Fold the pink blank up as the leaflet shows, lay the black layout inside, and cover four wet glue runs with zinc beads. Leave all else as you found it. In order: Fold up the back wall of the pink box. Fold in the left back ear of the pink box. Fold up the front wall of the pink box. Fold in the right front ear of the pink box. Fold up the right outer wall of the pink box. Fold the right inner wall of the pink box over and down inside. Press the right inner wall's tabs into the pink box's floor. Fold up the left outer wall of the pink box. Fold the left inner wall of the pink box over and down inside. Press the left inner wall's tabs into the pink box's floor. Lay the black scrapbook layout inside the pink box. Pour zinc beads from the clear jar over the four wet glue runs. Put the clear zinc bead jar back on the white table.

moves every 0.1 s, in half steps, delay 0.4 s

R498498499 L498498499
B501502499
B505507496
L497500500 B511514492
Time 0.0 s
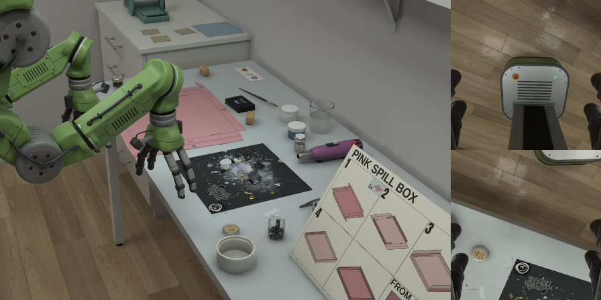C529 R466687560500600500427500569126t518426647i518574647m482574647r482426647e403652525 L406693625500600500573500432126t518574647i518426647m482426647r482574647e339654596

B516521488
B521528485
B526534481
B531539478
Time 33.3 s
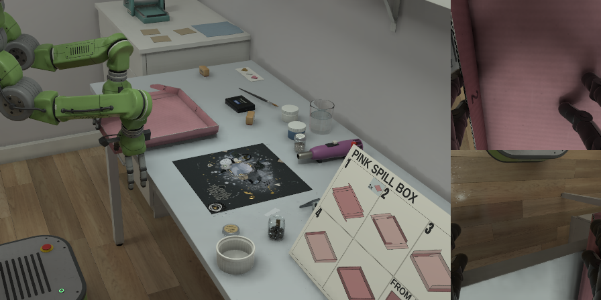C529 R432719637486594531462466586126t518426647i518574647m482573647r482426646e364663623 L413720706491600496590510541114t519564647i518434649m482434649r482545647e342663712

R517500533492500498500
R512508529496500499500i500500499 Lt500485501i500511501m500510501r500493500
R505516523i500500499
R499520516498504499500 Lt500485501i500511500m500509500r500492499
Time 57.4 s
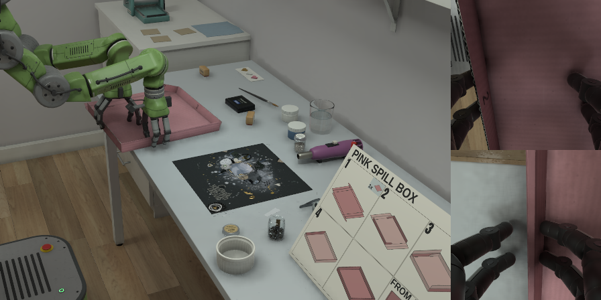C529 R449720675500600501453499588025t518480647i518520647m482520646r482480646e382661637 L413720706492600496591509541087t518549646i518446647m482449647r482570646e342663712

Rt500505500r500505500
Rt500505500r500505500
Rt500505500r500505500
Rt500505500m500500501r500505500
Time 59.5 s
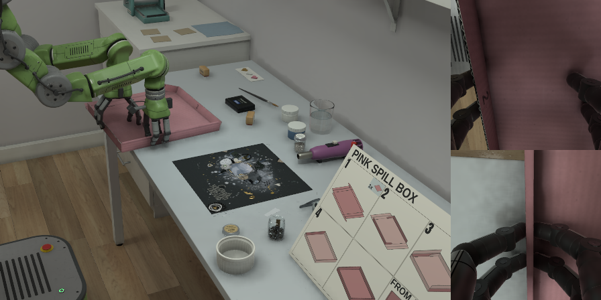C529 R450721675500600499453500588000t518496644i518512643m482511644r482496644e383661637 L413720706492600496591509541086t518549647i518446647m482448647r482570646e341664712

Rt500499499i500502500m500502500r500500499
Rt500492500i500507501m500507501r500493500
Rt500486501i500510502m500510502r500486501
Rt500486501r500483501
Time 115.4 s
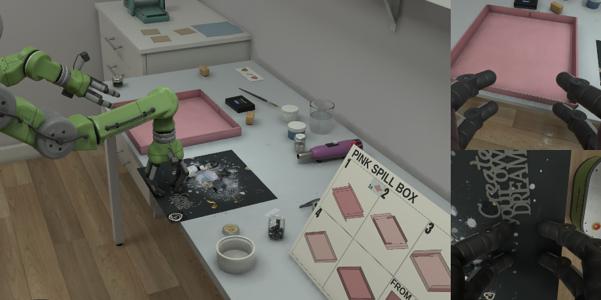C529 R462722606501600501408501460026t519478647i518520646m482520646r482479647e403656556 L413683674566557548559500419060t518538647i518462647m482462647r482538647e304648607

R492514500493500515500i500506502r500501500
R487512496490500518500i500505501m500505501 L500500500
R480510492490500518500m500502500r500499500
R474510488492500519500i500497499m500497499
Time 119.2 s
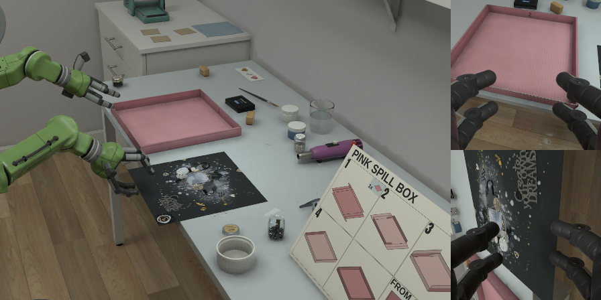C529 R446711600569567529438575474052t518466647i518534647m482534647r482466646e366662515 L413683674566557548559500419060t518538647i518462647m482462647r482538647e304648607

R508538507514500467500
R516530509514498467500
R522522511514498467500
R522516511514500469500
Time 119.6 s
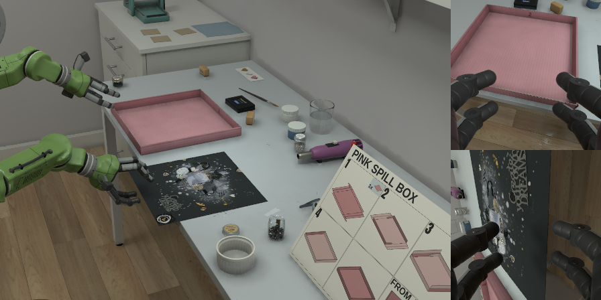C529 R445719600580551532453586480052t518466647i518534647m482535647r482466646e368665513 L413683674566557548559500419060t518538647i518462647m482462647r482538647e304648607

R515508507510500480500
hold
hold
R500498500t500504500i500497500m500497500r500503500
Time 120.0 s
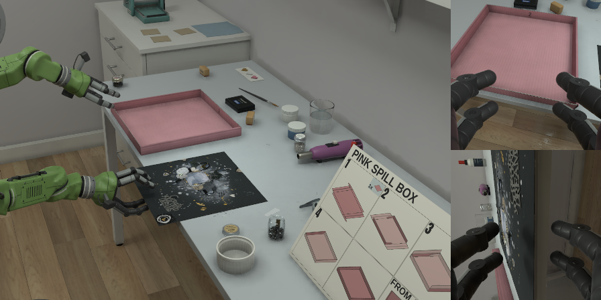C529 R449725602589527536475596489052t518466647i518534647m482535647r482466646e371668519 L413683674566557548559500419060t518538647i518462647m482462647r482538647e304648607

Rt500506500i500495500m500495500r500505500
Ri500495500m500494500
Rt500506500i500495500m500494500r500505500
Rt500506500i500495500m500494500r500505500
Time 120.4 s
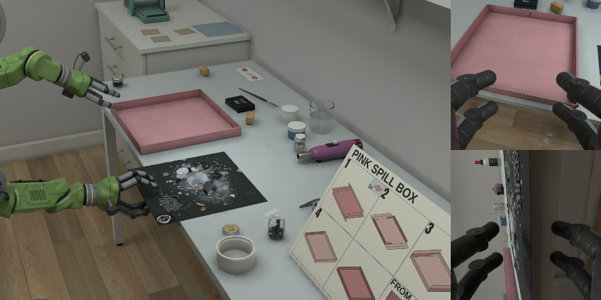C529 R451725603591521537481598492052t518466647i518534647m482535647r482466646e371668521 L413683674566557548559500419060t518538647i518462647m482462647r482538647e304648607

Rt500506500i500495500m500494500r500505500
Rt500506500i500495500m500494500r500505500
Rt500506500i500495500m500494500r500505500
Rt500506500i500495500m500494500r500505500
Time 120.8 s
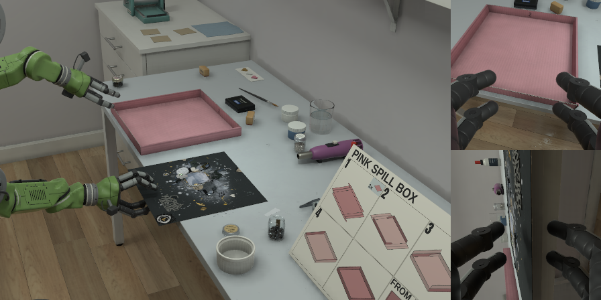C529 R451725603591521537481598492039t518473647i518528647m482528647r482471647e371668521 L413683674566557548559500419060t518538647i518462647m482462647r482538647e304648607

Rt500506500i500495500m500494500r500505500
Rt500506500i500495500m500494500r500505500
Rt500506500i500495500m500494500r500505500
Rt500506500i500495500m500494500r500505500
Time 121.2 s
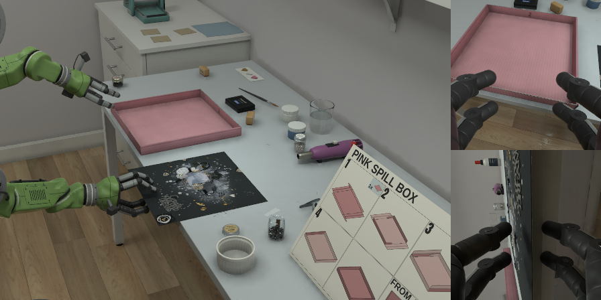C529 R451725603591521537481598492026t518481647i518523647m482521647r482477646e371668521 L413683674566557548559500419060t518538647i518462647m482462647r482538647e304648607

Rt500506500i500495500m500494500r500505500
Rt500506500i500495500m500494500r500505500
Rt500505500i500495500m500494500r500505500
Rt500501499i500495500m500494499r500505500
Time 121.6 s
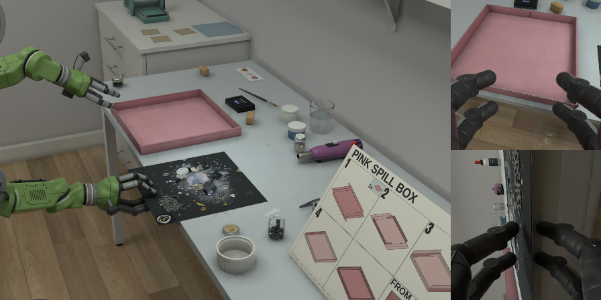C529 R451725603591521537481598492011t518489647i518516647m482514647r482484647e371668521 L413683674566557548559500419060t518538647i518462647m482462647r482538647e304648607

Ri500494500r500505500
Ri500494500m500498499r500505500
Ri500495500r500505500
Rt500507497i500491496m500490495r500508496
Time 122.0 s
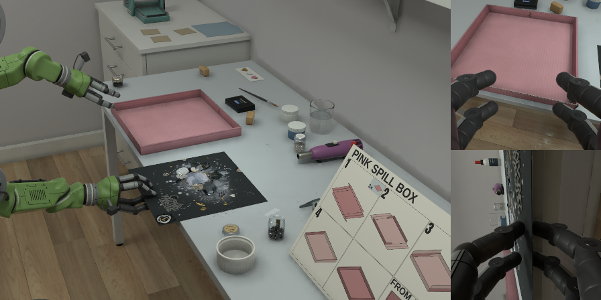C529 R451725603591521537481598492002t518493648i518511647m482508647r482489647e371668521 L413683674566557548559500419060t518538647i518462647m482462647r482538647e304648607

Rt500519490i500476485m500474485r500524486
Rt500528482i500464472m500461472r500536473
R498498499t500529481i500462470m500460469r500538471
R489494495501500498500r500537472
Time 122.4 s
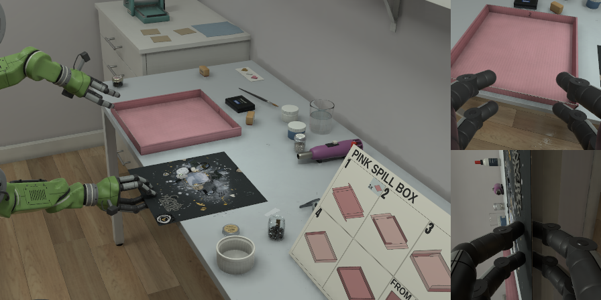C529 R451725603591521537481598492000t518493647i518507647m482507647r482493647e371668521 L413683674566557548559500419060t518538647i518462647m482462647r482538647e304648607

R478486491501500496500t500527482r500536473
R472470487502500494500
R474452488504500493500
R483430493505498491500
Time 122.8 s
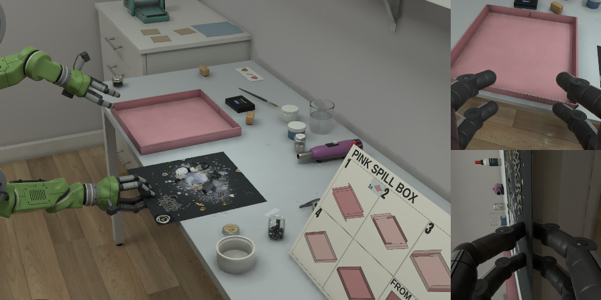C529 R450725603591520537481598492000t518495645i518505646m482505646r482495645e371668520 L413683674566557548559500419060t518538647i518462647m482462647r482538647e304648607

R492414498505498489500
R502400501506498487500
R506394502506498487500
R508390502504498487500
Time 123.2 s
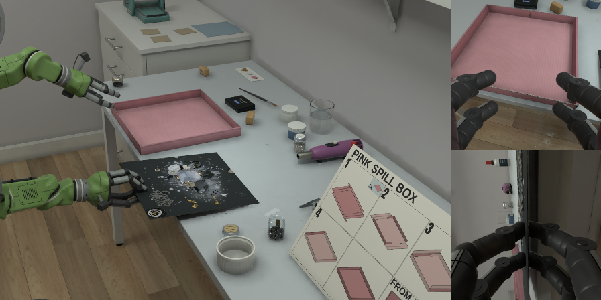C529 R445715601591515538486599494000t518495645i518505646m482505645r482495645e371666513 L413683674566557548559500419060t518538647i518462647m482462647r482538647e304648607

R507392504504498487500
R507410504506498487500
R506434502505500489500m500462471
R504464501
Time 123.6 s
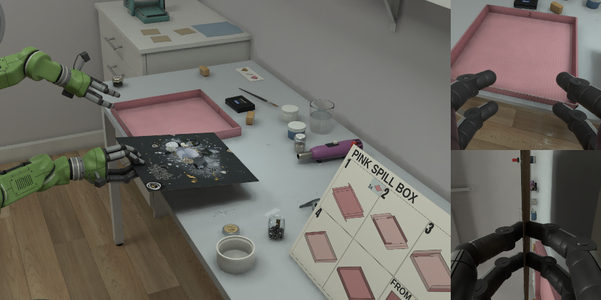C529 R446693601591507540494600497000t518495645i518505645m482504645r482494645e368663506 L413683674566557548559500419060t518538647i518462647m482462647r482538647e304648607

R502486501
R500498500
hold
hold
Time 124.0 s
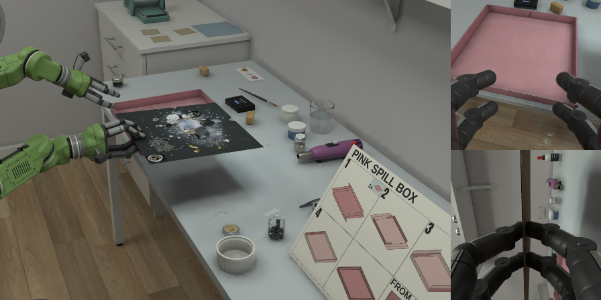C529 R447678601591500540500600499000t518495645i518505645m482504645r482494645e367662504 L413683674566557548559500419060t518538647i518462647m482462647r482538647e304648607

B501504500
B503512500
B506522500
B508531500
B510539500
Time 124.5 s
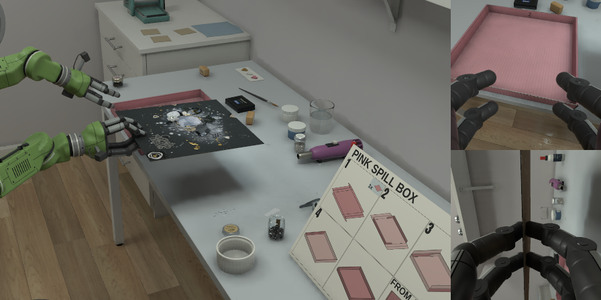C529 R447678601592500540500600500000t518495645i518505645m482504645r482494645e367662505 L413683674566557548559500419060t518538647i518462647m482462647r482538647e304648608

B512546500
B514552500
B516558500
B517562500
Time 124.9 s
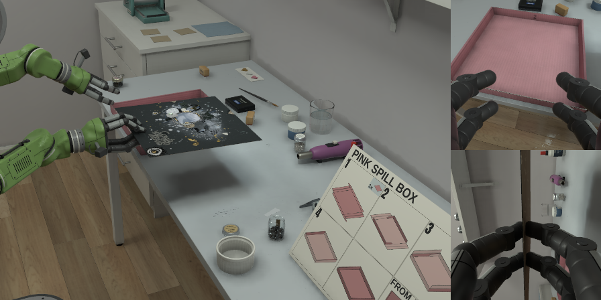C529 R445678611592500540500600500000t518495645i518505645m482504645r482494645e365662517 L411683684566557548559500419060t518538647i518462647m482462647r482538647e302648620

B517564500
B517566500
B518567500
B518565500
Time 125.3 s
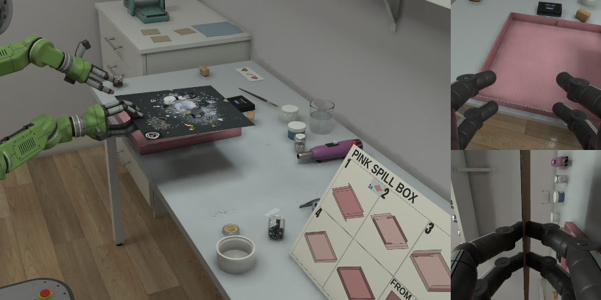C529 R441678635592500540500600500000t518495645i518505645m482504645r482494645e361662541 L408683707566557548559500419060t518538647i518462647m482462647r482538647e298648644

B517562500
B515559500
B514554500
B513548500
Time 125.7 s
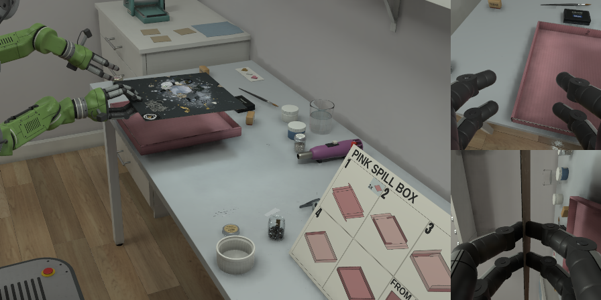C529 R437678663592500540500600500000t518495645i518505645m482504645r482494645e357662570 L403683736566557548559500419060t518538647i518462647m482462647r482538647e294648672

B511541500
B509533500
B506524500
B504516500
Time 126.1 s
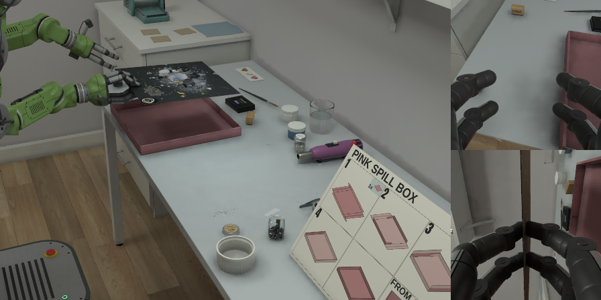C529 R433678691592500540500600499000t518495645i518505645m482504645r482494645e353662593 L399683764566557548559499419060t518538647i518462647m482462647r482538647e290648696

hold
hold
hold
R501510496498500506500 B500501500
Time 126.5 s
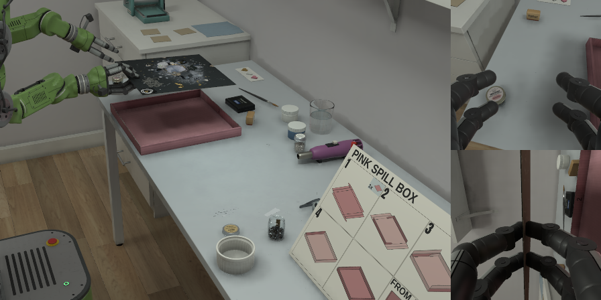C529 R431678702592500540500600499000t518495645i518505645m482504645r482494645e351662605 L397684775566557548559499419060t518538647i518462647m482462647r482538647e288648708

R502524501493500515500
R501536502489498522500
R499542502490498526500
R502544499490498524500
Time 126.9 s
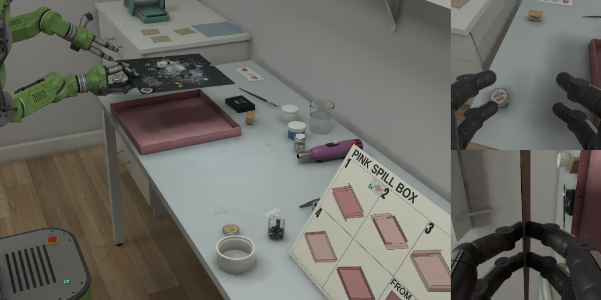C529 R431678702592500540500600500000t518495645i518505645m482504645r482494645e351662605 L397683774566557548559500419060t518538647i518462647m482462647r482538647e288648708

R505544497492498520500m500462472r500537472
R506540500493500517500
R506538502493500515500
R505538504494500513500
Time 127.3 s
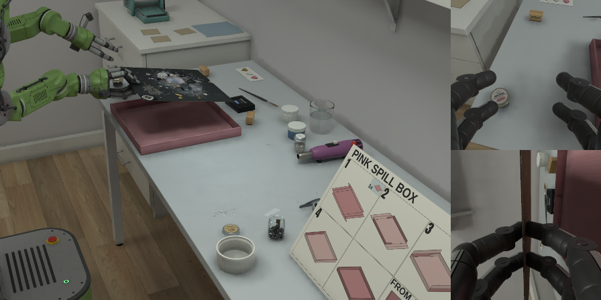C529 R431687702590518540484598493000t518495645i518505645m482504645r482494645e350661606 L397683775566557548559500419060t518538647i518462647m482462647r482538647e288648708

R506536502495500511500t500521488i500470480m500470481r500530481
R504522501495500509500t500508497i500489495m500489495r500511495
R502506501497500510500t500499500i500501500m500500501r500499500
R500498500497500510500i500501500m500501500
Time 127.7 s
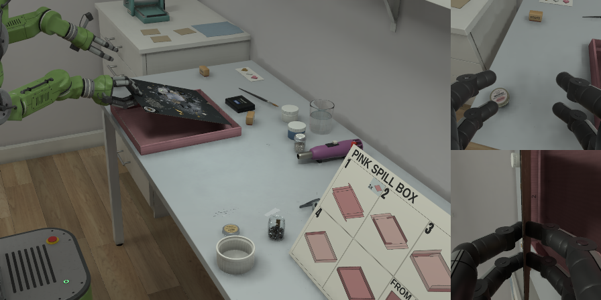C529 R432696702587530539472595488000t518495645i518505645m482504645r482494645e349662608 L397683775566557548559500419060t518538647i518462647m482462647r482538647e288648708

R501498498495500511500t500501499i500499499m500498499r500501499
R502502501493500517500t500501499i500499499m500499499r500501499
R504504501491500522500t500499499i500501499m500501499r500499499
R505506504488500526500t500491500i500509500m500509499r500492500
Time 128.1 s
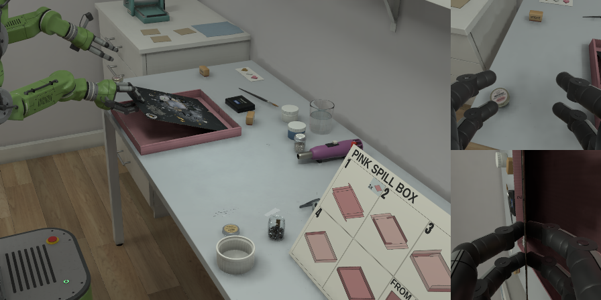C529 R433700703584538538465592485000t518492646i518507646m482507647r482492646e349662610 L397683775566557548559500419060t518538647i518462647m482462647r482538647e288648708

R505508504488500526500t500495500i500505500m500505499r500495500
R505512504487500528500t500492501i500509501m500509500r500492501
R508514502487500529500t500496501i500504501m500504501
R510516503486500531500t500491501i500509501m500509501r500491501
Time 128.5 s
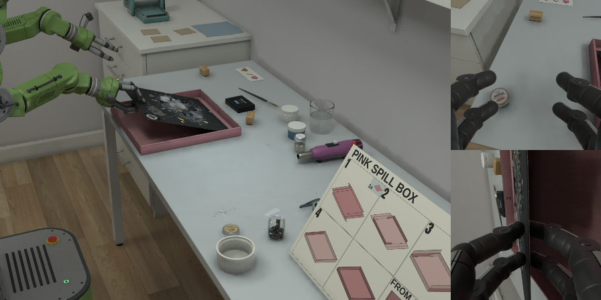C529 R433701703579550536454587480000t518492646i518508646m482508646r482492645e348661613 L397683775566557548559500419060t518538647i518462647m482462647r482538647e288648708

R509516505486500531500t500497500i500503500m500503500r500496500
R509518505487500529500t500493500i500508500m500507500r500492500
R511520505487500528500t500498500i500502500m500502500r500497500
R513520506487500528500t500493500i500507500m500507500r500492500
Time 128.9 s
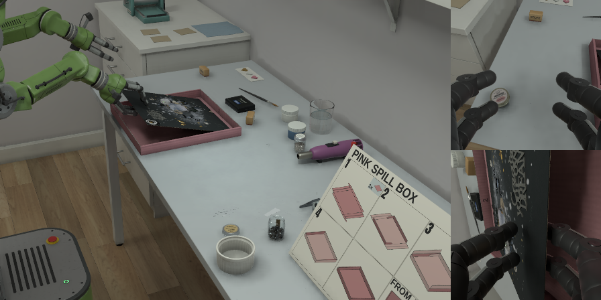C529 R435704703567568530438573472017t518483647i518516647m482517646r482484646e351662621 L397683775566557548559500419060t518538647i518462647m482462647r482538647e288648708

R515522507487500528500t500498500i500503500m500503500r500497500
R515530507486500531500t500493500i500508500m500508500r500492500
R515534507486500531500t500498500i500503500m500502500r500498500
R511524505489500524500t500493500i500507500m500507500r500493500
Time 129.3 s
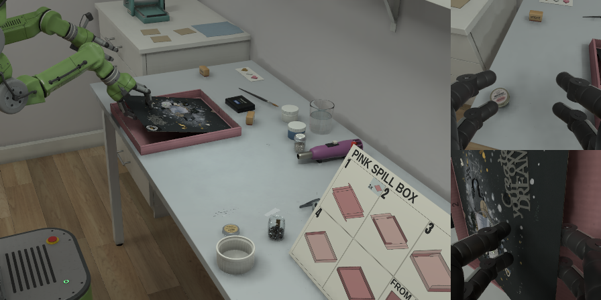C529 R436709704551583523424556466030t518477647i518523647m482523646r482477646e357662631 L397683775566557548559500419060t518538647i518462647m482462647r482538647e288648708

R508510502493500515500t500497500i500502500m500502500r500498500
R506502502495500509500t500492500i500507500m500507500r500493500
R504500501496500507500t500498500i500502500m500502500r500497500
R502500501496500507500t500493500i500507500m500507500r500492500
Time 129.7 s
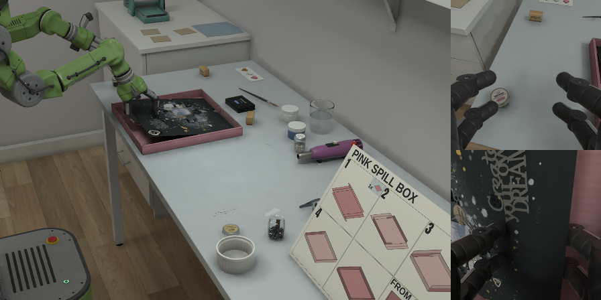C529 R439716705532594515415535461042t518471647i518529647m482529647r482471646e366661641 L397683775566557548559500419060t518538647i518462647m482462647r482538647e288648708

R504500501498500506500t500498500i500502500m500503500r500497500
R504500501499500504500t500493500i500507500m500508500r500492500
R504494499499500504500t500489500i500511500m500511500r500489500
R502474499t500484500i500517500m500516500r500484500
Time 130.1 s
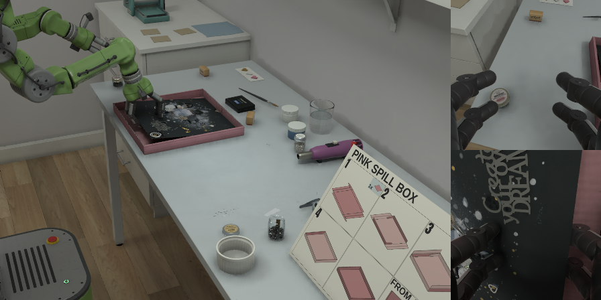C529 R440717706525596511412527460054t518465647i518535647m482534647r482465646e370660645 L397683775566557548559500419060t518538647i518462647m482462647r482538647e288648708

R499454498t500483500i500518500m500518500r500482500
R497446489t500482500i500518500m500519500r500482500
R500448473498500501500t500482500i500518500m500518500r500482500 L499500496
R503454451t500485499i500516499m500516499r500484499 L509502478501504498500
